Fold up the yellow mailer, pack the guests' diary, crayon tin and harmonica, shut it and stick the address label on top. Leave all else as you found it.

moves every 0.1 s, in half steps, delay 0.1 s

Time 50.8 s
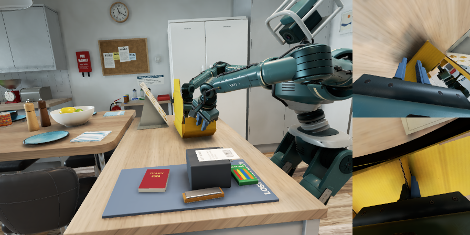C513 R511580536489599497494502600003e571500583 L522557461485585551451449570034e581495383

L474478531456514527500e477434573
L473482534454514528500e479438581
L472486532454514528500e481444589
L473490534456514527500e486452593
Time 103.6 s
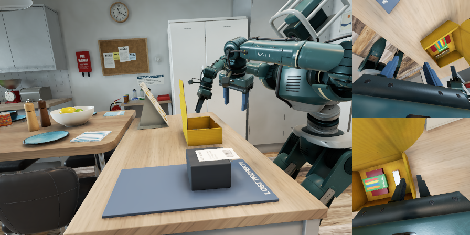C513 R527556518466594499496500600030e581491584 L554534437509592538434477572065e598500362

hold
hold
hold
R493500492500498500500 L472514495500498500500
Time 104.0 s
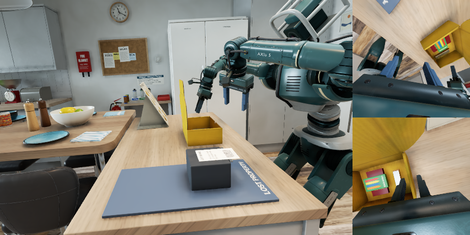C513 R527556518466594499496500600030e581491584 L555534437509592538434477572065e598500362

R489500485500496500500 L444530490
R490500487500496500500 L427538488500496500500
R495500496 L434536489500496500500
L459522493
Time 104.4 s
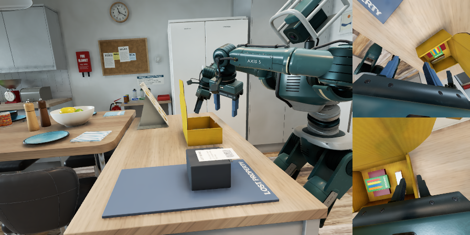C513 R525556516466594498494500600030e580491582 L542541435509592539433477570065e593503366

L485508497
hold
hold
hold
hold
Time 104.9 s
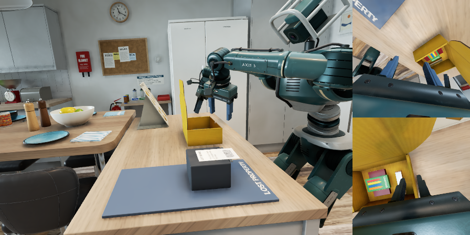C513 R525556516466594498494500600030e580491582 L540542435508592538433477570065e592503366

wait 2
R489534504 L464500502510482490500
R478568506 L426500503523466480500
R471588502 L405504503529458474500e462514538
R472582500e479536482 L405504503529456474500
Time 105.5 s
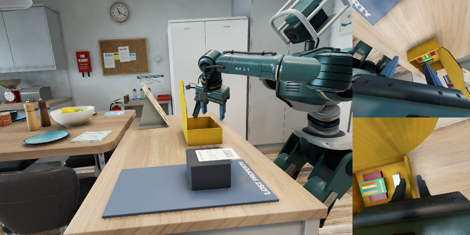C513 R522567516466594498494500600030e577497580 L528542435510585552418477553065e587506371

R479566500e484524484 L411502502527456475500
R486548499500500500470e489520488 L412504503527456475500
R493528499e494514494 L412508503527458475500
R497510499 L412506503527458475500
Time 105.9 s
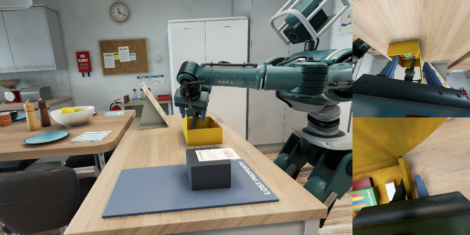C513 R518578516466594498494500600017e574501578 L509542435505571570403486521065e579510381

R500512500 L420506504526458476500
R501522502 L425508505525460479500
R501526502 L447506504517474486500
L476506502508488493500
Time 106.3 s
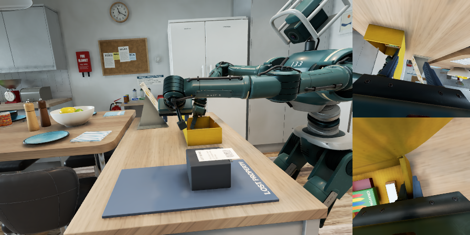C513 R518578516466594498494500600009e574502577 L495543436496558581400500495065e572514396

hold
hold
hold
hold
L496502500
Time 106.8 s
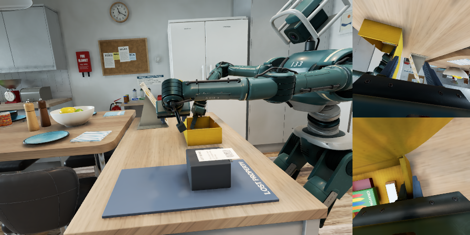C513 R518578516466594498494500600009e574502577 L495543436494557582400500493065e572514396

L494504501
hold
L494502501
hold
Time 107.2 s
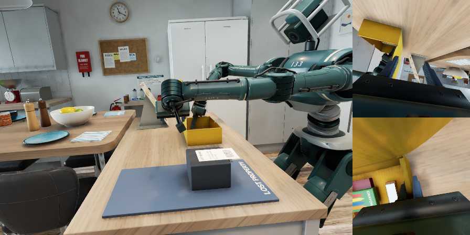C513 R518578516466594498494500600009e574502577 L494544436494557582400500493065e572514397

hold
L500506528
L503508551
L522508547
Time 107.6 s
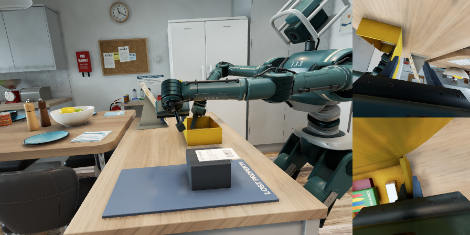C513 R518578516466594498494500600009e574502578 L495544441495557582400500494065e572515396

L540504526
L552500519e539504423
L553494525500500500500e535496437
L547490538e527492458
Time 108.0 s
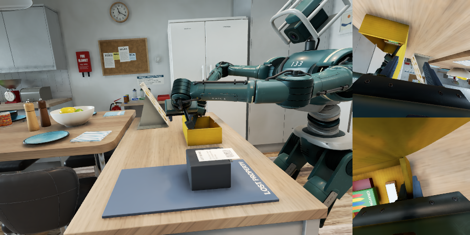C513 R518578516466594498493500600009e574502578 L504544446494558581400500493065e579516381

R501526502500500500500 L535488547
L519484558
L505482562
L490484560
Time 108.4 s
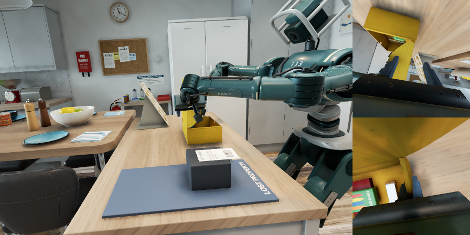C513 R518578516466594496493502600009e575502578 L509541457494558581400500493065e580514381

L479488556502500499460
L483496539502500499460
L492500518500500500460
L499502503500498500460
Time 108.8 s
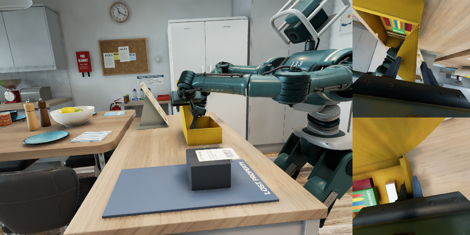C513 R518578516466594497493500600009e574502578 L507539465495557582400500494047e576514386

L502502499500498500460
L502504499500500500490
L500504500500500500490
L500504500500500500491
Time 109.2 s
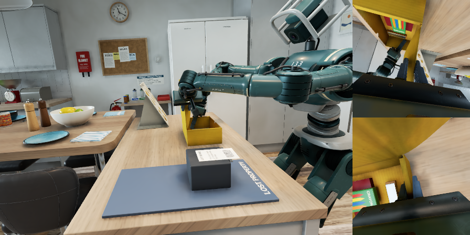C513 R518578516466594497493500600009e574502578 L508539465495558582400500494022e577514385

L498502501500500500491
L498502501499500498495
L496502500499498498495
hold
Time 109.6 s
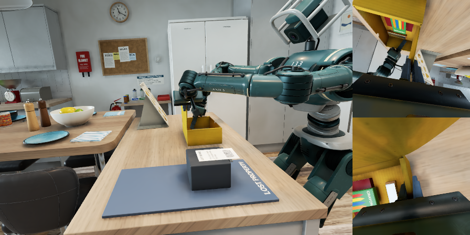C513 R518578516466594498493500600009e574502578 L508539465495558582400500494006e577514385

hold
R501514502
R500502500500500500521 L498502501500500500490
R500500500
hold
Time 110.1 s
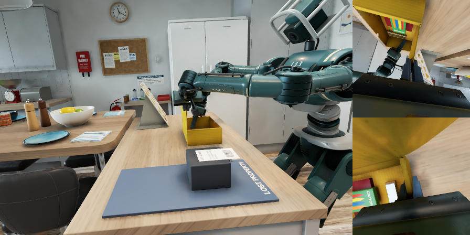C513 R518578516466594498493500600019e574502578 L508539465495558582400500494005e577514385

hold
hold
hold
R503494501
R514460501
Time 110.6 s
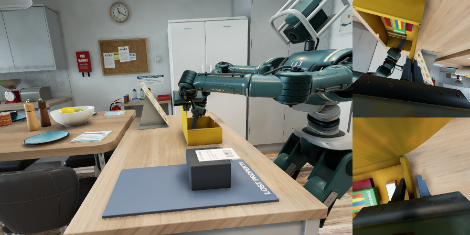C513 R518578516466594498493500600030e574502578 L508539465495558582400500494005e577514385

R529420502 L498504501
R533398506e529452527 L498506501
R530402513496502497470e534452527 L498510501
R512426530481508483500 L498514501
